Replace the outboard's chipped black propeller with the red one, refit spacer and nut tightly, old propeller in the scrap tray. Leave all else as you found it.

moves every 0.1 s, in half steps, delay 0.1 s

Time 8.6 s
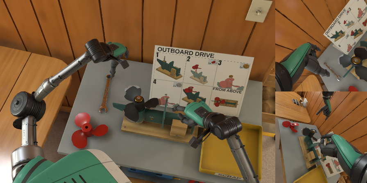C559 R545770378490598515446483582000t533578595i529610621m506540564r490538559l478537555e592763283 L482773443501600501447502415059t515504625i515403626m506456575r490460566l479461560e402770392

R480516538500490500500 L435532540502538496500t500490490i500512485
R472524554500484500500 L442542539502538496500t500488484i500512484
R469528563500482500500 L448552534502538496500t501490486i501510489
R465530566500482500500 L456562528502538496500t501489491i502510496
R465530566500482500500 L469570522502538496500t501490497i501506500
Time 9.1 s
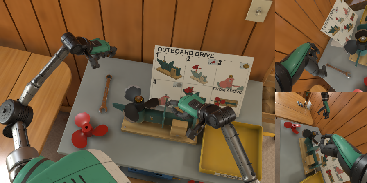C559 R539774388489599513437483576000t533578595i529610621m506540564r490538559l478537555e590765294 L466783453505600502422505437030t516485610i516424608m506456575r490460566l479461560e390776387

R465530566500480500500 L482578513502536496500t500495499i500505500
R467528565502480499500 L492580506502536496500i500503500
R467528565503482500500e464504564 L498580504502538496500
R467528565501482502500 L501582502501538494500t500499500
R468524559500484500500 L503582500502538496500e518524502
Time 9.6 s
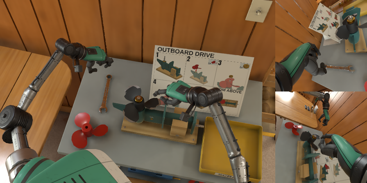C559 R531782405487599511425483564000t533578595i529610621m506540564r490538559l478537555e581768312 L462803456509600501406509467019t517477606i517432608m506456575r490460566l479461560e389784385

R472522551502486499500 L503582500502538496500t501496499i501505498m500500498r500500498l500499498e522520504
R480516541503488500500 L503580500502538496500t500498500i500501500m500500499r500500499l500500499
R485514530503490500500 L504580499502536496500t500496499i500503499
R491506516 L504582499502532496500t500499501i499498501m500500501r500500501
R496502505 L503584500503526498500
